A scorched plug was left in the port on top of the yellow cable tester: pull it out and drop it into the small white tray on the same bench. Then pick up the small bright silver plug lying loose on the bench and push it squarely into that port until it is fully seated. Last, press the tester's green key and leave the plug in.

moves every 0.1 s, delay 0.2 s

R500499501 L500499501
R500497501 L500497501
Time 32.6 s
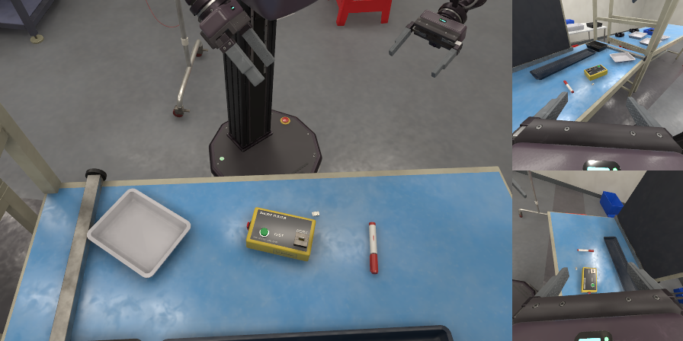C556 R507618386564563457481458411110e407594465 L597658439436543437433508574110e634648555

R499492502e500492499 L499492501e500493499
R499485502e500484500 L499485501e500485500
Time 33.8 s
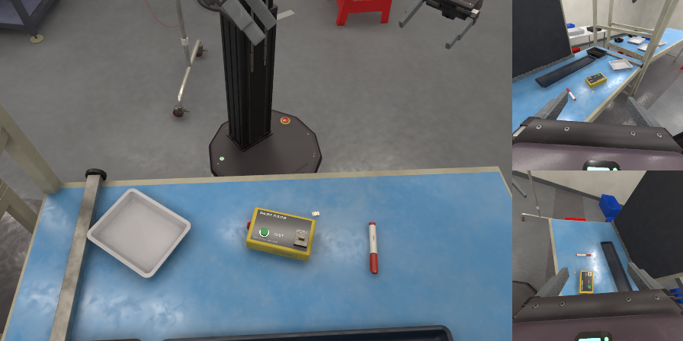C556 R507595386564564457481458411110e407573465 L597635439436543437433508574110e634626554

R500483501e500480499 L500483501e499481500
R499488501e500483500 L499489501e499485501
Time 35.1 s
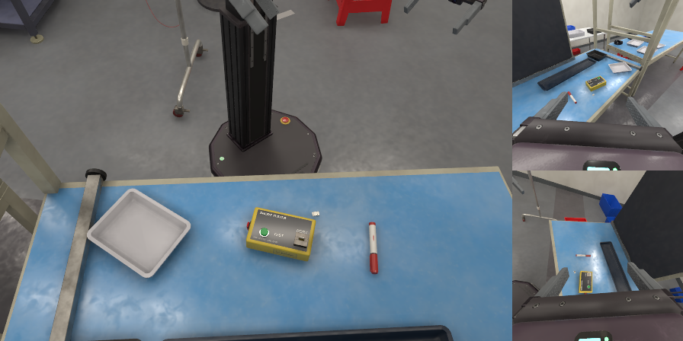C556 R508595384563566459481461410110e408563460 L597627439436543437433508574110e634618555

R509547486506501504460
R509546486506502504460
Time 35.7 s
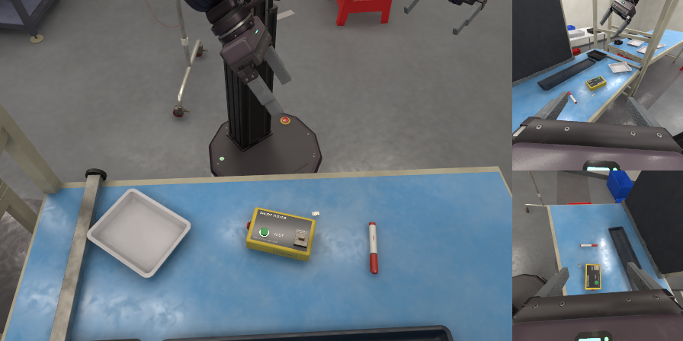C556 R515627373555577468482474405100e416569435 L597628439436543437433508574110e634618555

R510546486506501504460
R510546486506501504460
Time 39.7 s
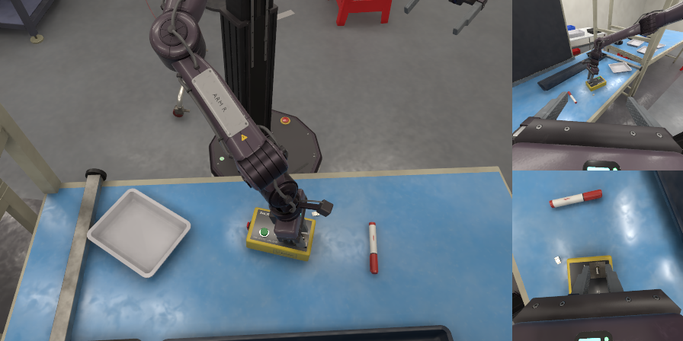C556 R531714349533594492477500403028e464618408 L597628439436543437433508574110e634617555

R500499501500500500472
hold
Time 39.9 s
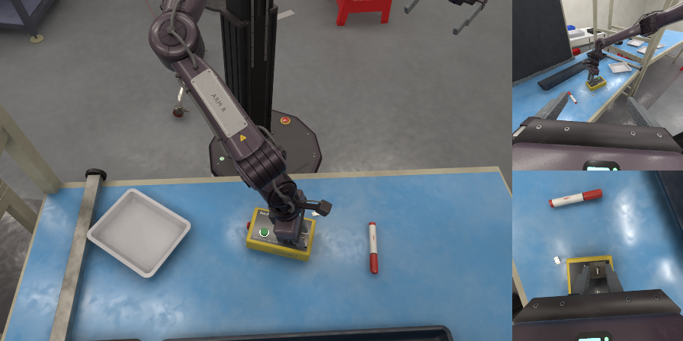C556 R531714349534594492477500403028e464618408 L597627439436543437433508574110e634617555

hold
hold
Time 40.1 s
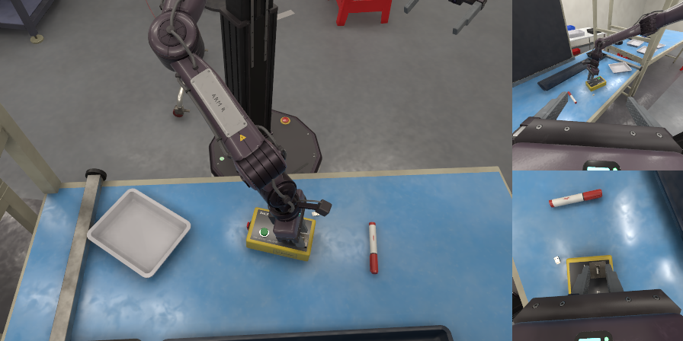C556 R531714349534594492477500403028e464618408 L597627439436543437433508574110e634617555

hold
hold
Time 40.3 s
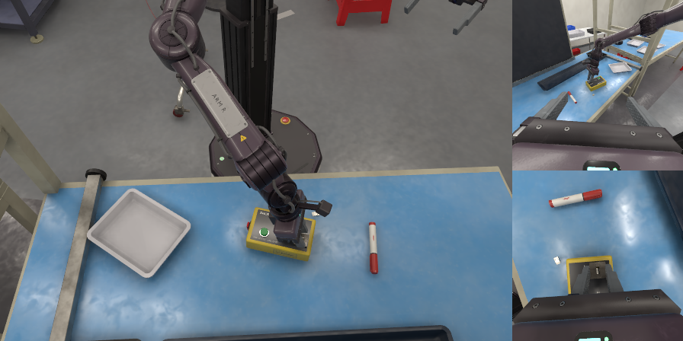C556 R531714349534594492477500403028e464618408 L597628439436543437433508574110e634617555

hold
hold
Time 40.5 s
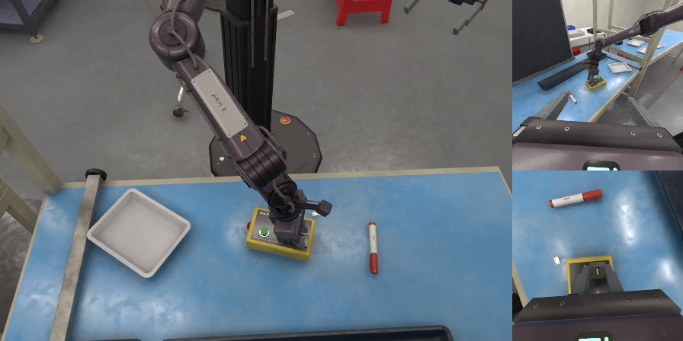C556 R531714349534594492477500403014e464618408 L597627439436543437433508574110e634617555

hold
hold
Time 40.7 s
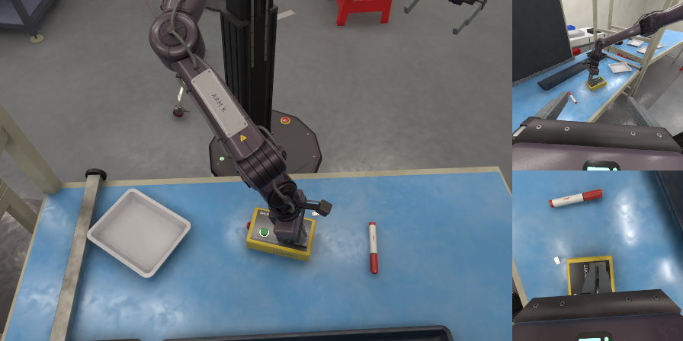C556 R531714349534594492477500403003e464618408 L597628439436543437433508574110e634617555

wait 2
R500492501
R498486501
R488485502499500502500
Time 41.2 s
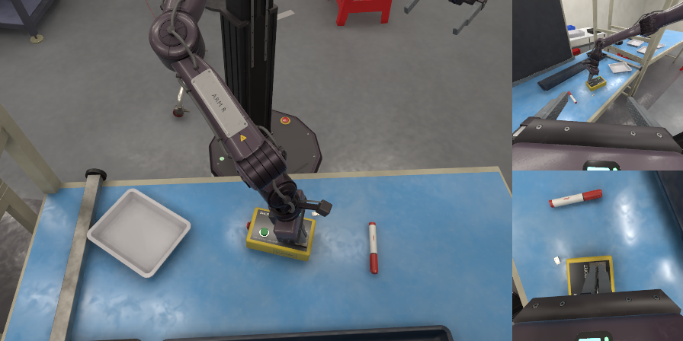C556 R531714349534594492477500403003e464617408 L597628439436543437433508574110e634617555

R476487504497500504500
R462491506496499505500
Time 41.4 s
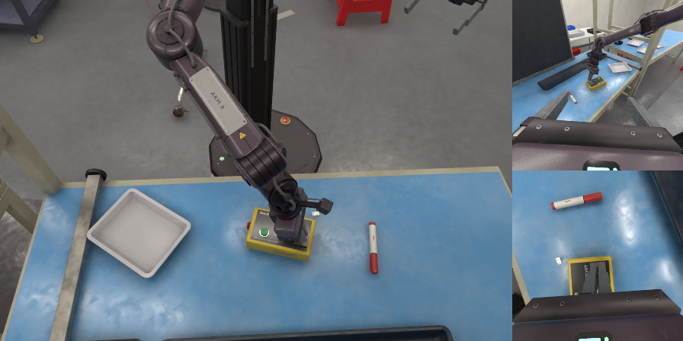C556 R530710349533594492477499403003e461616408 L597628439436543437433508574110e634617555

R451495506496499507500
R446499506495499508500
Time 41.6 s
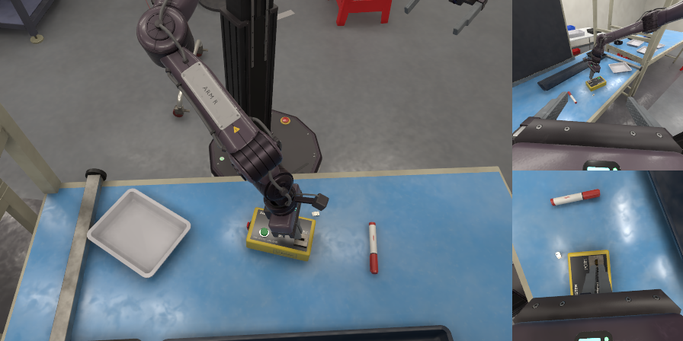C556 R524708350530595489477496403003e453613409 L597628439436543437433508574110e634617555

R445501507495498508500
R446502507495499507500
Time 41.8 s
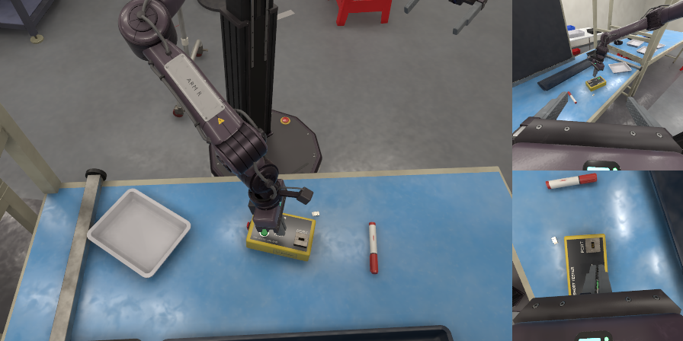C556 R512707351524596486478491403003e446610411 L597627439436543437433508574110e634617555

R446502506495499508500
R445504506496499508500
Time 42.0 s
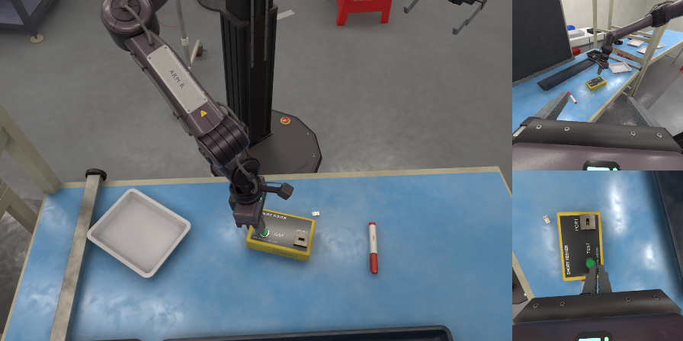C556 R500708352519597482480486403003e439606414 L597627439436543437433508574110e634617555

R445505507496499508500
R446506507495499508500
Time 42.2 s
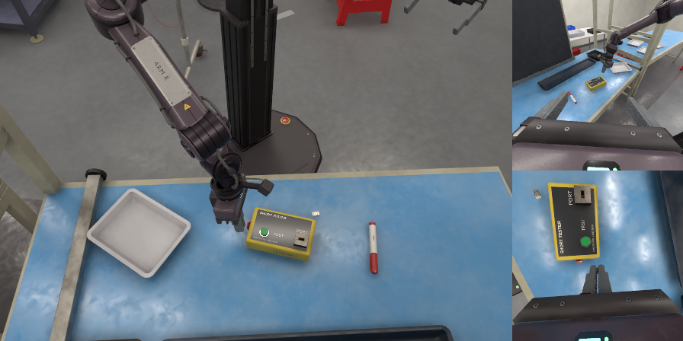C556 R488709353513597479482481403003e434602416 L597627439436543437433508574110e634617555

R447507507495499508500
R446509507496499508500
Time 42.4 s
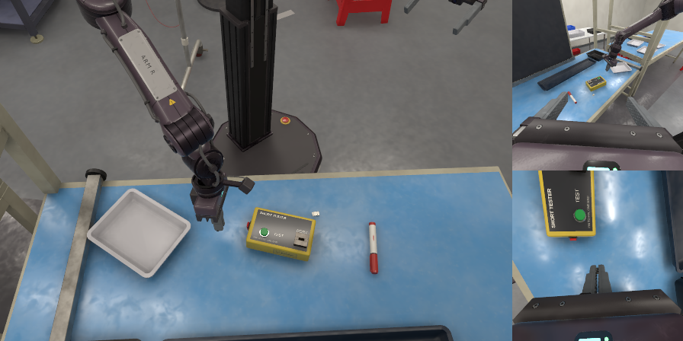C556 R475710355507597476484477404003e429598419 L597627439436543437433508574110e634618555

R447511506496498508500
R450513506495499508500
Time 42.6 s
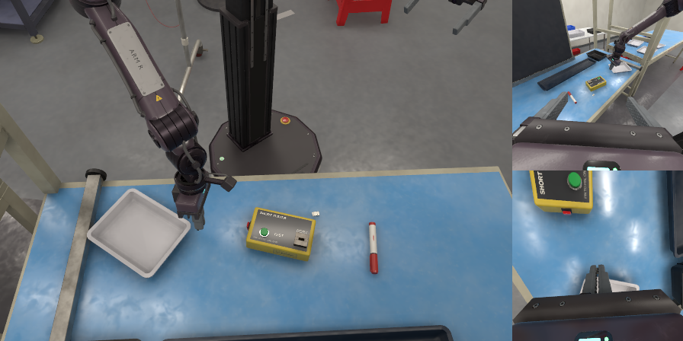C556 R463712356501596473486473405003e427595420 L597627439436543437433508574110e634618555

R456516506496499508500
R469516504497499506500
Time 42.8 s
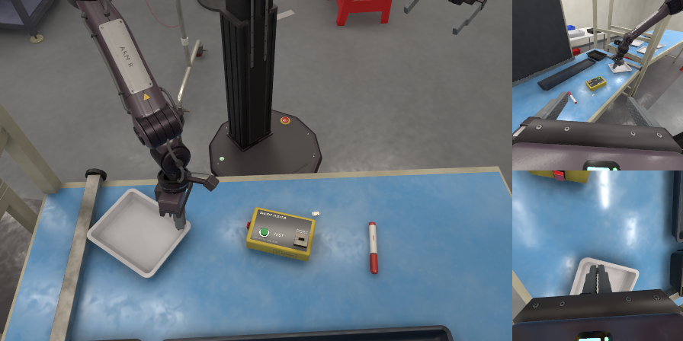C556 R451715357496595470489470405003e425593422 L597627439436543437433508574110e634618555

R483515503498500504500
R492508502
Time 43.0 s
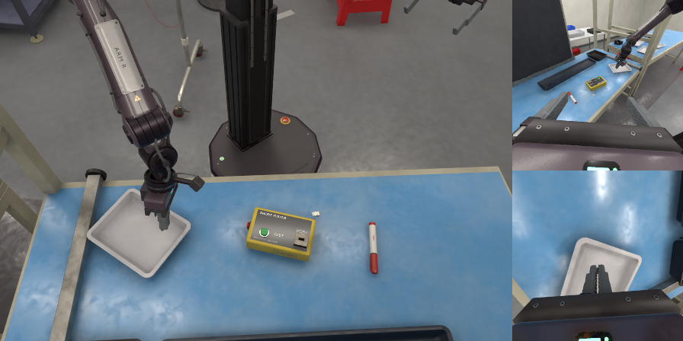C556 R442719358491594467492467406003e425594422 L597627439436543437433508574110e634618555

hold
hold
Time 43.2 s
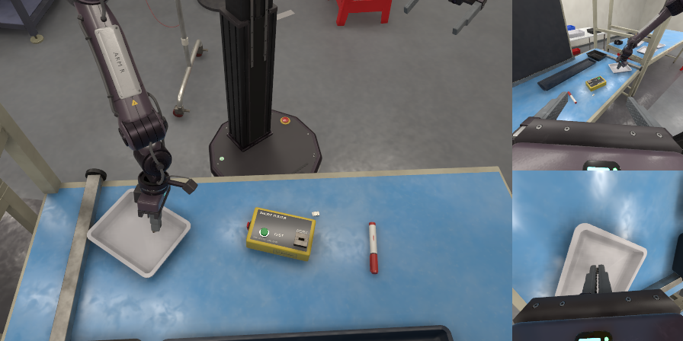C556 R439722359488593466493465406003e426596422 L597627439436543437433508574110e634618555

hold
hold
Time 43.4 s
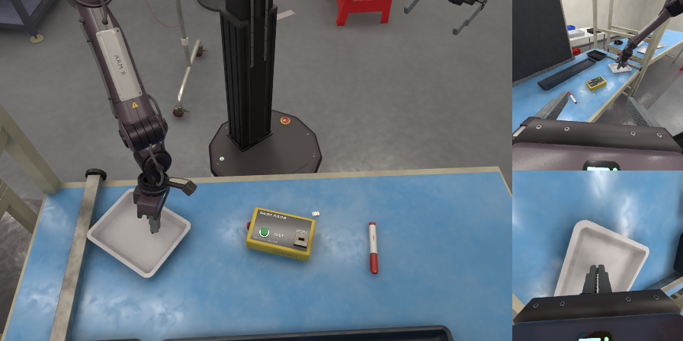C556 R439722359488593466492465407003e426596422 L597628439436543437433508574110e634618555

R500499501500500500522
hold
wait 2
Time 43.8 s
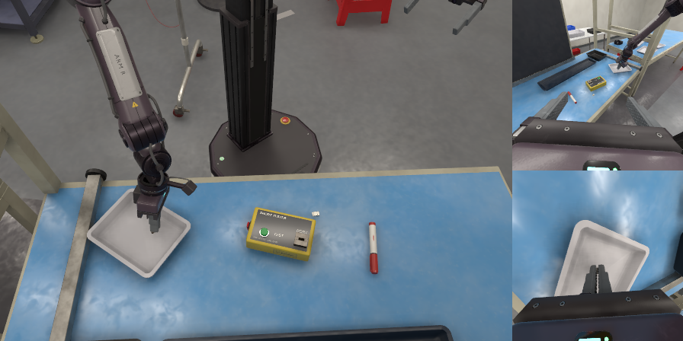C556 R439722359488593466492465407003e426596422 L597628439436543437433508574110e634618555

hold
hold
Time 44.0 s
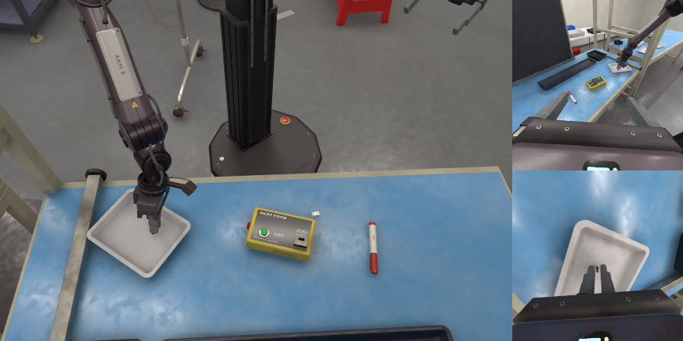C556 R439722359488593466492465406024e426596422 L597628439436543437433508574110e634618555

R501497502
R506489502500499501500
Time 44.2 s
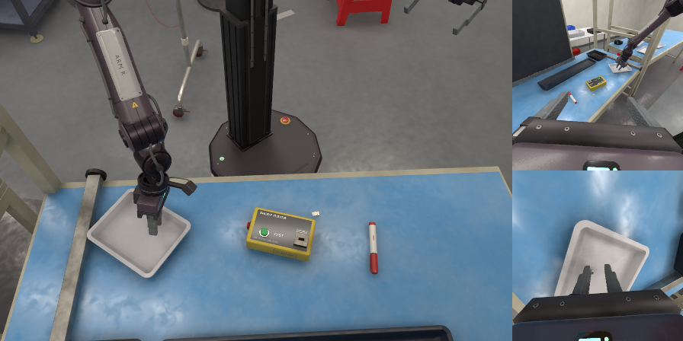C556 R439722359488593466492465406025e426596422 L597627439436543437433508574110e634618555

R513480503502499501500
R527477505503499501500
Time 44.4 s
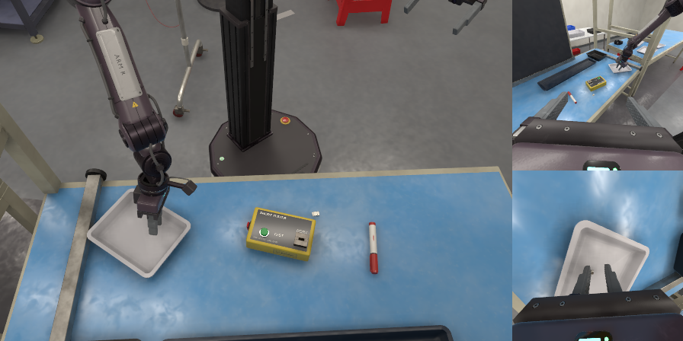C556 R440722359488593466493465406025e425595422 L597628439436543437433508574110e634618555

R540479507504498502500
R548484508504498502500
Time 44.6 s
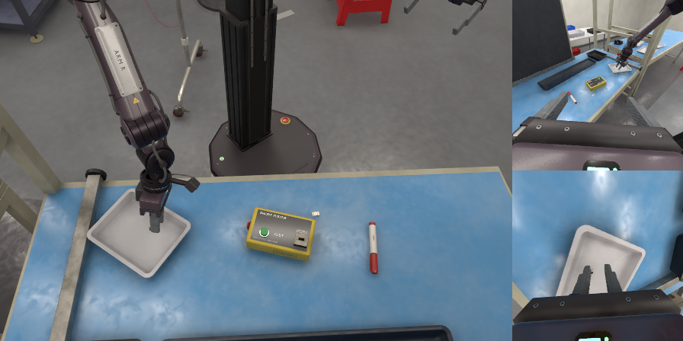C556 R443717359488594468494467406025e425592422 L597627439436543437433508574110e634617555

R550488508504498502500
R551491508505498502500
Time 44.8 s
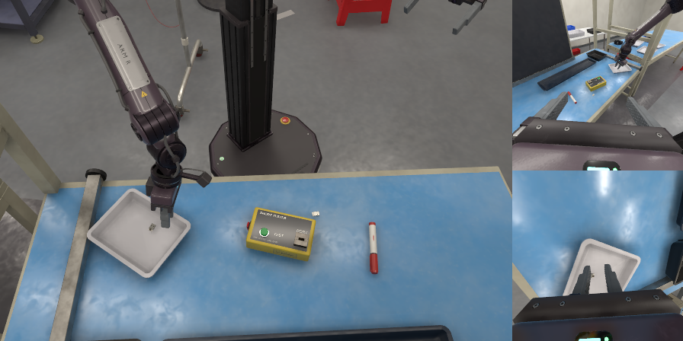C556 R454713361487595471496470405025e426594421 L597627439436543437433508574110e634618555

R552494509505498502500
R552496509505498502500
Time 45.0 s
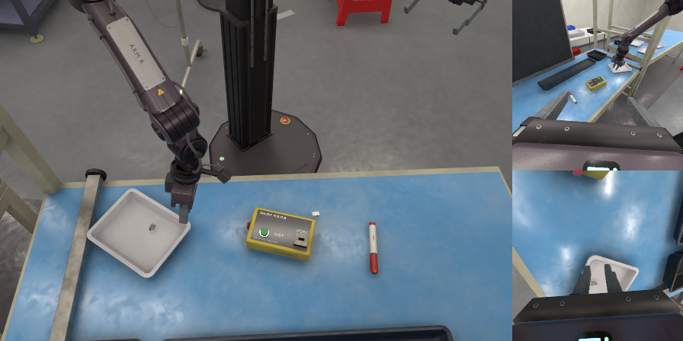C556 R465710362486595474498473404025e430598418 L597628439436543437433508574110e634618555

R551498509505498502500
R552499509505498502500
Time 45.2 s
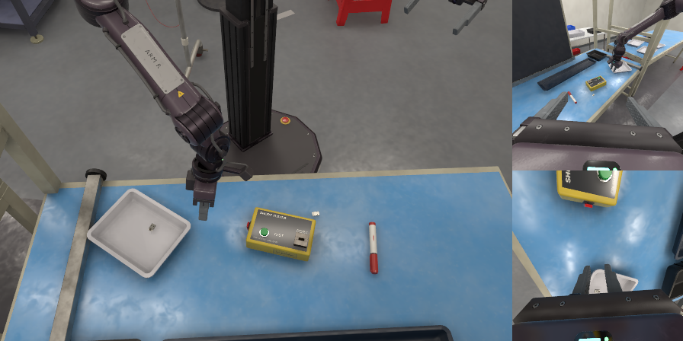C556 R477710364485596477500477403025e436604416 L597628439436543437433508574110e634618555

R552500509504498502500
R552501509504498502500
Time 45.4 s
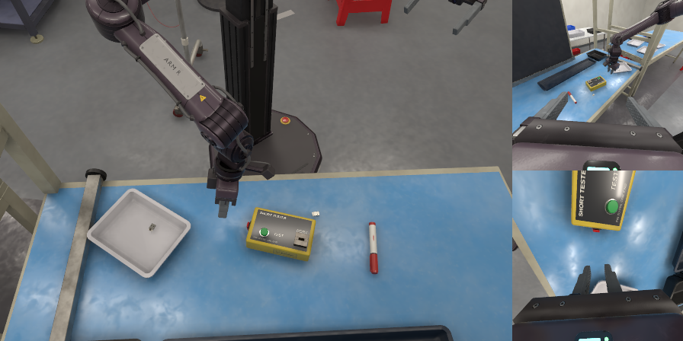C556 R488709366484597481502481402025e443610413 L597628439436543437433508574110e634618555

R551503509505498502500
R551505509505498501500
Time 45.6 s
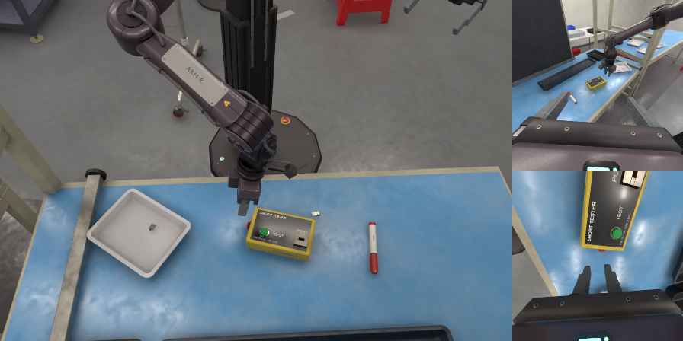C556 R500710367483597484503484401025e453615410 L597628439436543437433508574110e634617555

R551507508504498501500
R551508508504498502500
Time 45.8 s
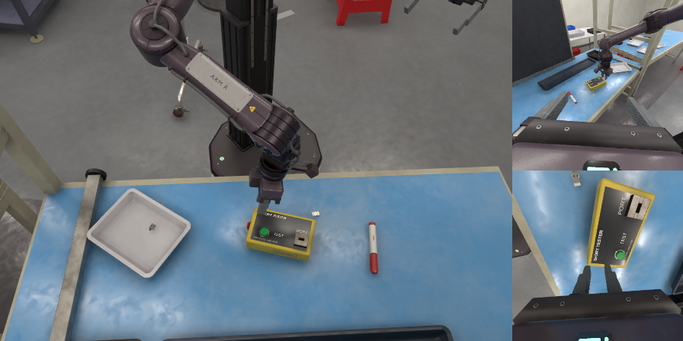C556 R512711369482598487505488401025e464618408 L597628439436543437433508574110e634617555

R550510509504498502500
R546514509504498501500
